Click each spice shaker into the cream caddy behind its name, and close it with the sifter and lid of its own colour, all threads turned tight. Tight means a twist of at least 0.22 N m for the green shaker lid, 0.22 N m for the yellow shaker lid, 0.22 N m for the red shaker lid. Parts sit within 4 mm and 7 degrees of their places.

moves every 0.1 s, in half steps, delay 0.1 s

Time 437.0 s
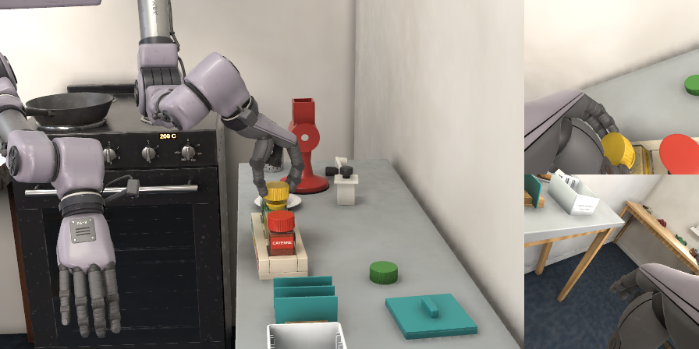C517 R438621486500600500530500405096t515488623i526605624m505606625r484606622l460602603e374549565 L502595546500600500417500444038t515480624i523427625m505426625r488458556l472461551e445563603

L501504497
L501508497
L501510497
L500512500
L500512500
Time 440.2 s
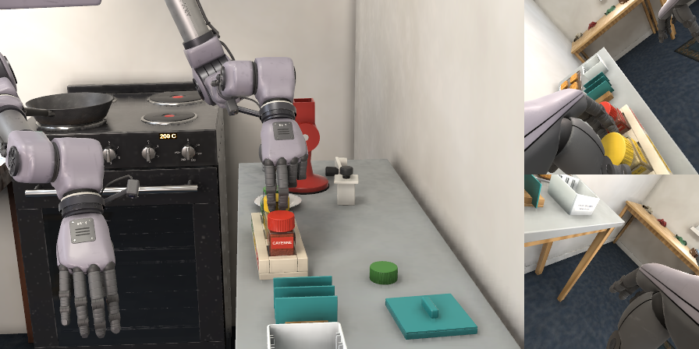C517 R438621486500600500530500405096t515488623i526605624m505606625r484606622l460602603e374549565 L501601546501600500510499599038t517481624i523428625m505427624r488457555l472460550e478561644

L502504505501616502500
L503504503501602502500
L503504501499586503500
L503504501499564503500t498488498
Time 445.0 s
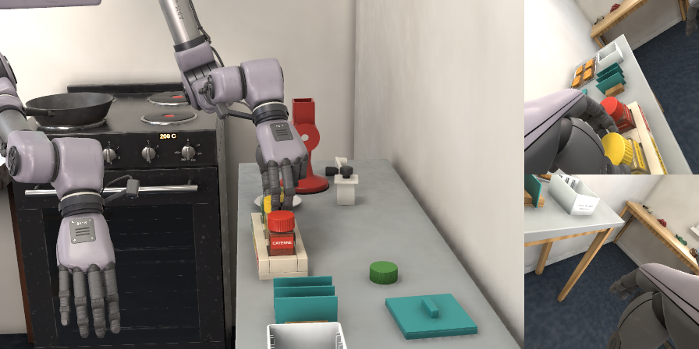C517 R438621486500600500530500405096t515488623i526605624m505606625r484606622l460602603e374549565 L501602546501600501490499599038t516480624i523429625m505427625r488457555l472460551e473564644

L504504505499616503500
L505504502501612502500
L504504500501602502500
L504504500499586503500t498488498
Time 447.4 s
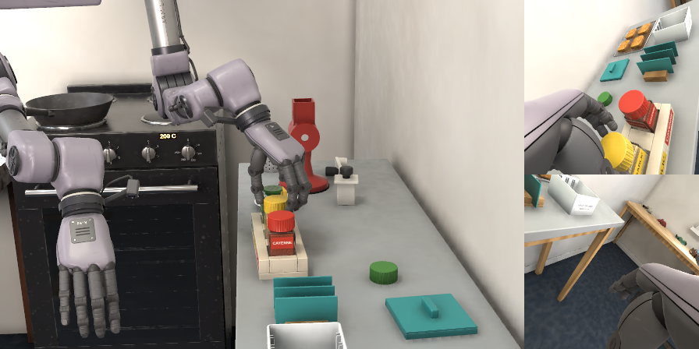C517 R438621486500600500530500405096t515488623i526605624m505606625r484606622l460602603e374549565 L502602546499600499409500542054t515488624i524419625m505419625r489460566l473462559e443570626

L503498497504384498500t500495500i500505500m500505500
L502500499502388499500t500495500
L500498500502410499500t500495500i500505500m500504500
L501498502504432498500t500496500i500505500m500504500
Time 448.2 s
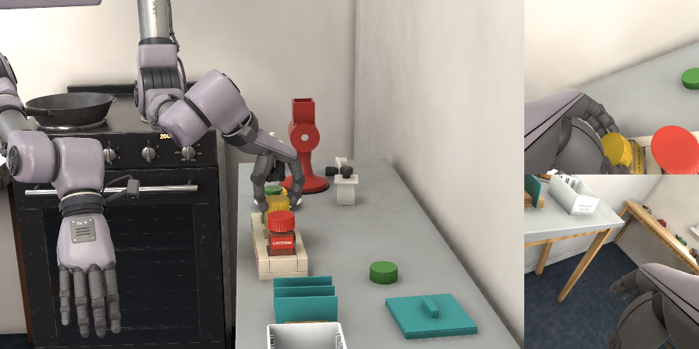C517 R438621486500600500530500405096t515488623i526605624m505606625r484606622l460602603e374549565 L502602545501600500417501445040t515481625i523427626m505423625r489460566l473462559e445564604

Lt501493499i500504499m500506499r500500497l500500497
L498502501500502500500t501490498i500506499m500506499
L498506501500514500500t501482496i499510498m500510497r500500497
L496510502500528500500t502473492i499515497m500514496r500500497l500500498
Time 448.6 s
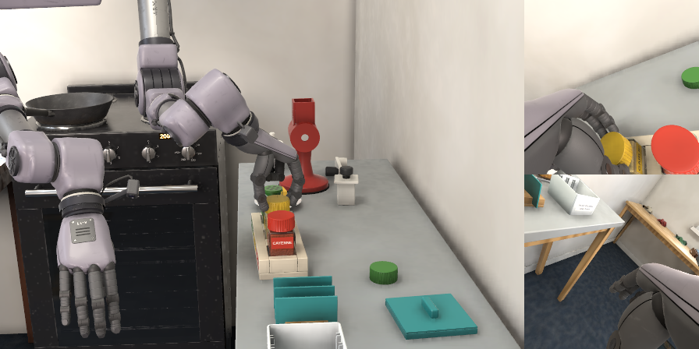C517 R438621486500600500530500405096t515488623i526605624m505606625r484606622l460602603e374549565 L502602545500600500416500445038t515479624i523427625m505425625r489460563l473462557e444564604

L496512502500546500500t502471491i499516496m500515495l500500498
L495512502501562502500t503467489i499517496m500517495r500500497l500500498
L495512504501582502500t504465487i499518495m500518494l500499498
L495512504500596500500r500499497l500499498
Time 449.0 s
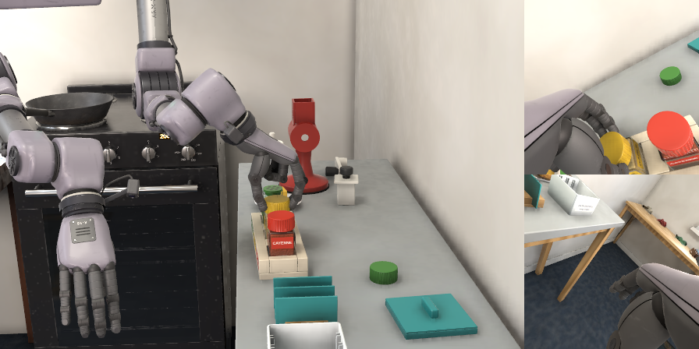C517 R438621486500600500530500405096t515488623i526605624m505606625r484606622l460602603e374549565 L502602545500600500402500479036t515478624i523428625m505425625r489459560l473462554e441568614

L495512504500600500500r500499497l500499498
L496512506500602500500
L498512505500604500500
L498512505501606502500m500517495r500499499l500499499
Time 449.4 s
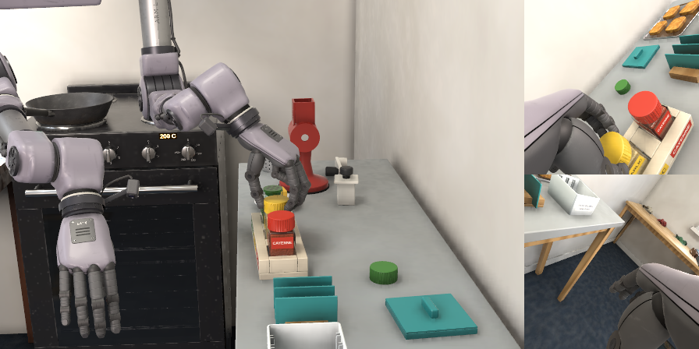C517 R438621486500600500530500405096t515488623i526605624m505606625r484606622l460602603e374549565 L501603545500600500412500548036t515479624i523429625m505426624r488459557l473461552e446571631

L498512505501604502500
L500510504501604502500
L500510504500604500500
L500512504499604503500
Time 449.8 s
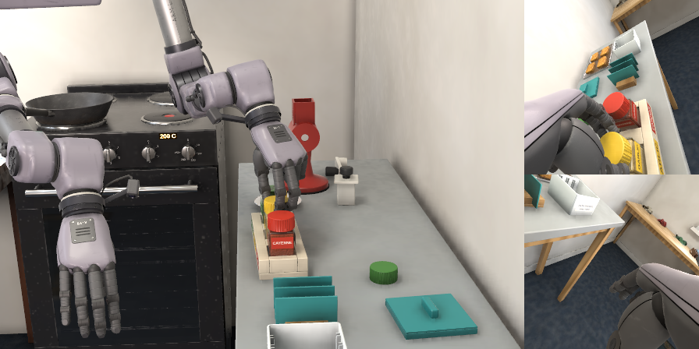C517 R438621486500600500530500405096t515488623i526605624m505606625r484606622l460602603e374549565 L501603546501600501467499594036t516479624i523429625m505427624r488458556l472460551e465567643

L500512504499604503500
L502510504501602502500
L502510504501590502500
L501510502499576503500
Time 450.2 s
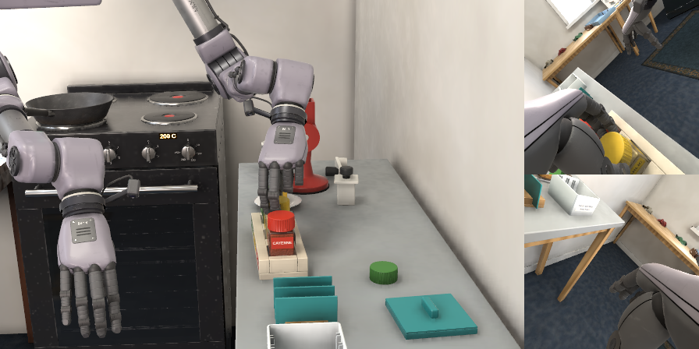C517 R438621486500600500530500405096t515488623i526605624m505606625r484606622l460602603e374549565 L501603547501600501538499593036t516479624i523429625m505427624r488458556l472460551e482559641

L501510502499558503500
L501510502501544502500t501464487m500515495r500499500
L502510499501534502500
L502510499500532500500
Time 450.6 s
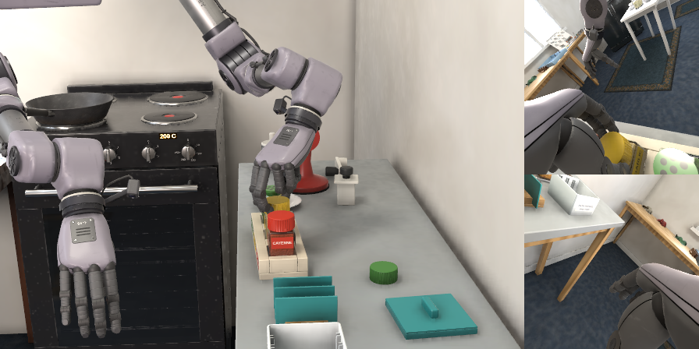C517 R438621486500600500530500405096t515488623i526605624m505606625r484606622l460602603e374549565 L501603547500600500570500571036t516479624i523429625m505427624r488457556l472460551e486557634

L501510497500532500500
L501510497500532500500
L501510497500532500500
L501510497500532500500
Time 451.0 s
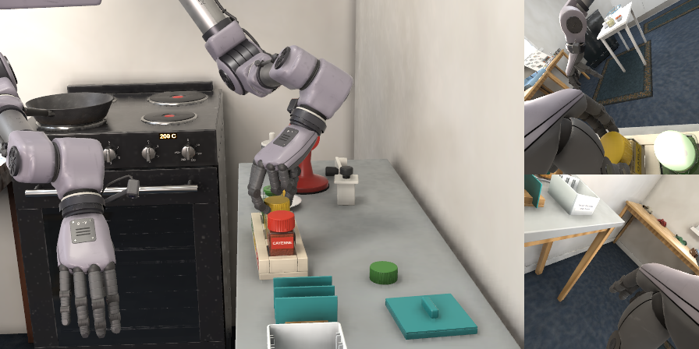C517 R438621486500600500530500405096t515488623i526605624m505606625r484606622l460602603e374549565 L502603547500600500584500554036t516479624i523429625m505427624r488457556l472460551e486556627

L501510497501532502500
L501510497501530502500
L499510498500520500500t498465487
hold
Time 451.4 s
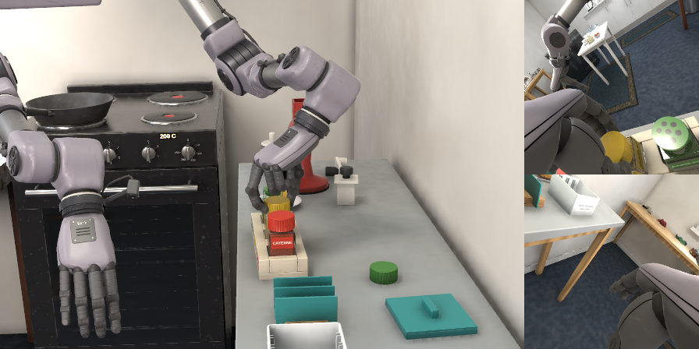C517 R438621486500600500530500405096t515488623i526605624m505606625r484606622l460602603e374549565 L502603547500600500593500536036t519478624i523428625m505427624r488457556l472460551e486555621

hold
hold
L499500498500500500500t495465488
hold
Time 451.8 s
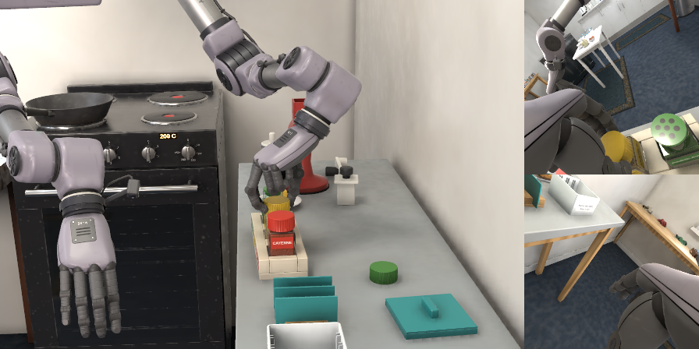C517 R438621486500600500530500405096t515488623i526605624m505606625r484606622l460602603e374549565 L502603547500600500594500535036t518478624i523428625m505427624r488457556l472460551e486555621

L499502498
hold
L499500498500500500500
hold
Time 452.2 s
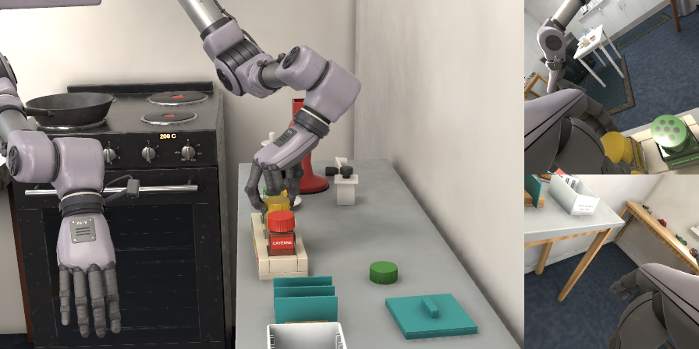C517 R438621486500600500530500405096t515488623i526605624m505606625r484606622l460602603e374549565 L502603547500600500593500536036t517478624i523428625m505427624r488457556l472460551e486555621

hold
hold
L500500500500500500500
Lt496465487
hold
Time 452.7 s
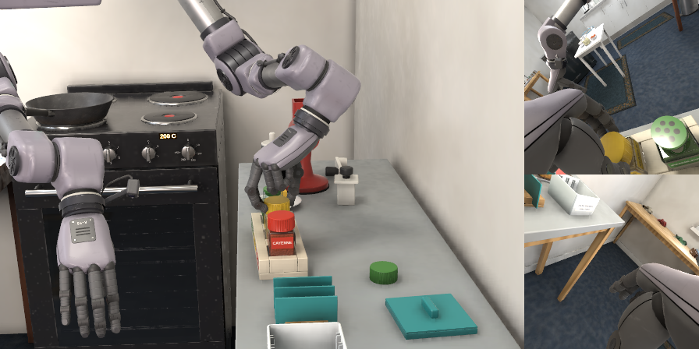C517 R438621486500600500530500405096t515488623i526605624m505606625r484606622l460602603e374549565 L502603547500600501593500538036t516478624i523428625m505426624r488457556l472460551e486555622

hold
hold
L500506496t497480495i500510498m500509498
L500510496t500498500i500501500m500501500
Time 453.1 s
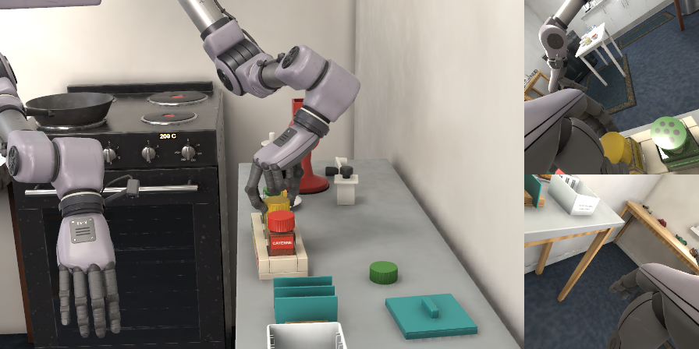C517 R438621486500600500530500405096t515488623i526605624m505606625r484606622l460602603e374549565 L502603547500600501593500538036t516478624i523428625m505426624r488457556l472460551e486555622

Lt500501500i500499500m500499500
hold
L499506498t499500500i500499500m500499500
L499502498500500500500m500499500
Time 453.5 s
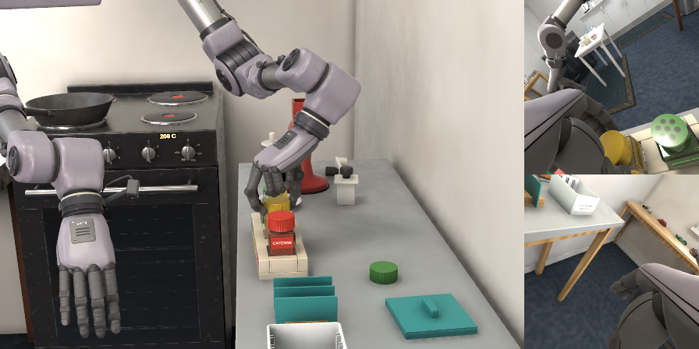C517 R438621486500600500530500405096t515488623i526605624m505606625r484606622l460602603e374549565 L502604547500600500593500537041t516481624i523426625m505425625r488457556l472460551e485555621

Lt499503500i500496500m500496500
Lt499508499i501492500m500491500r500502504l500501504
Lt499509500m500493501r500503506
Lt499504500i500497500m500497500r500503507l500501505
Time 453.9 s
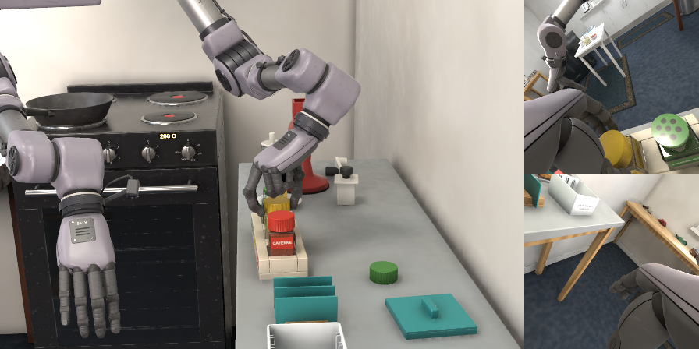C517 R438621486500600500530500405096t515488623i526605624m505606625r484606622l460602603e374549565 L502604546500600500593500537055t515488624i524419625m505417625r488459559l473461554e485555621

L500488500m500501500r500501505l500501504
L500466500t500498500m500502500r500500504l500501504
L507438497500494500500
L516418491500486500500
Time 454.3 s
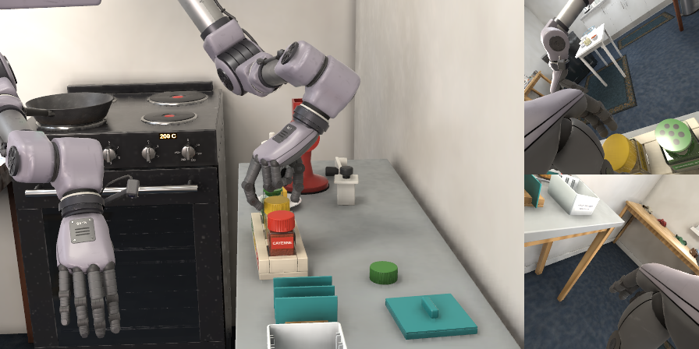C517 R438621486500600500530500405096t515488623i526605624m505606625r484606622l460602603e374549565 L502597546500600500592500538054t515488624i524419625m505419625r489460565l473462559e488554622

L532430479500468500500i500499500r500500501
L552468464500446500500m500499500
L565506453501432502500
L572530450498426501500
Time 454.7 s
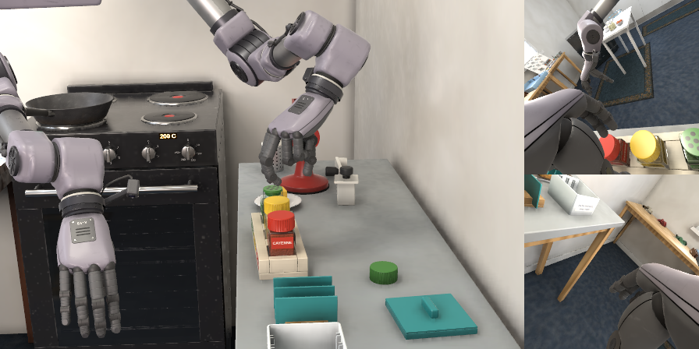C517 R438621486500600500530500405096t515488623i526605624m505606625r484606622l460602603e374549565 L512589540500600501575500567055t515488624i524418625m505418625r489460566l473462559e493550622

L573542448497426499500t500501500
L574546449499424498500
L571546448499424498500
L572544450499426498500
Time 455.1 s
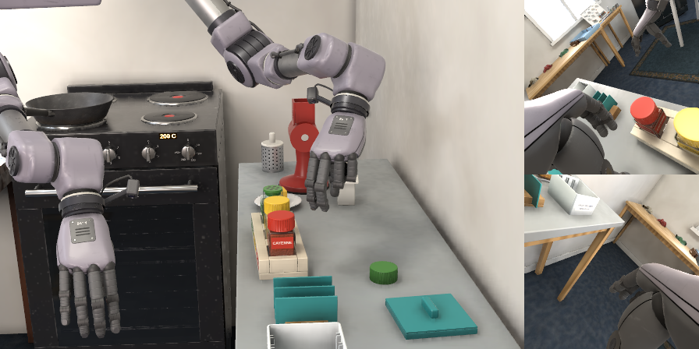C517 R438621486500600500530500405096t515488623i526605624m505606625r484606622l460602603e374549565 L527597529499600500530500595055t515489624i524418625m505418625r489460566l473462559e490550617

L572546450499426498500i500499500m500499500
L571546448501426497500
L561544455500436496500
L543538468500454496500
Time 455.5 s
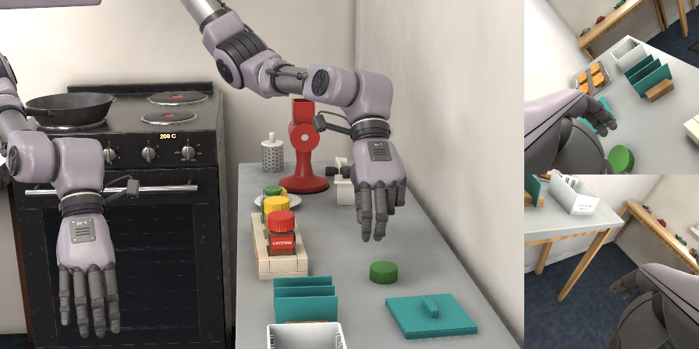C517 R438621486500600500530500405096t515488623i526605624m505606625r484606622l460602603e374549565 L541606519498600500480500598056t515489624i524417625m505417625r489460566l473462559e486548603

L525530482500472496500
L509516491499488498500
L502506499
hold
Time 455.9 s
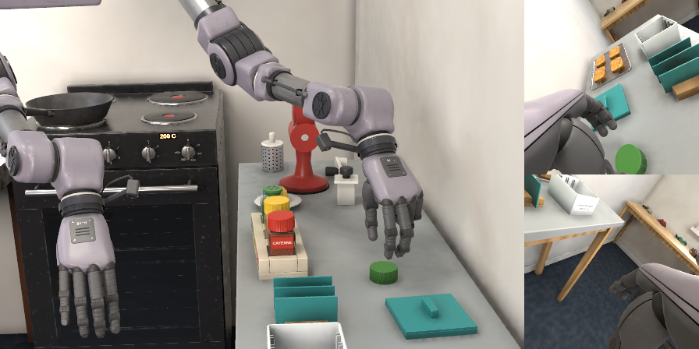C517 R438621486500600500530500405096t515488623i526605624m505606625r484606622l460602603e374549565 L544610517499600500468500595056t515489624i524417625m505417625r489460566l473462559e485546598

hold
L498524501501500497500t500499500i500501500
L498548501t500495500i500503500m500502500r500500499l500500499
L498556501t500498500i500502500m500501500r500501500l500501500
